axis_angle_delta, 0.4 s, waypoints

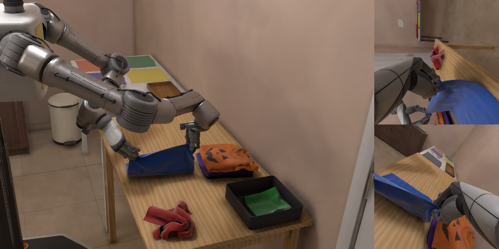R 657 -123 915, 0 6 -100, 0 100 6, 0, tips 18 48 132, 25 60 135, 6 59 134, -11 55 131. L 426 -127 911, 72 8 -69, -6 100 5, 0, tips 18 -48 132, 25 -61 136, 6 -59 135, -11 -54 131. Base. Camera 262 -1555 1747, 23 87 -44, 97 -23 4

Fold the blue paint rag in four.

right position: 0.1 2.3 -0.6; rotation: -1.00 0.00 0.00 5.9; thumb: 0.1 1.4 -0.6; index: -0.2 -1.1 -0.4; middle: 0.0 -0.5 -0.2; ring: 0.0 0.0 0.0
left position: 0.0 2.2 -0.8; rotation: -0.63 -0.32 -0.70 5.0; thumb: 0.1 -1.4 -0.6; index: -0.2 1.1 -0.4; middle: 0.0 0.4 -0.2; ring: 0.0 0.0 0.0
base: 0.0 0.0 0.0
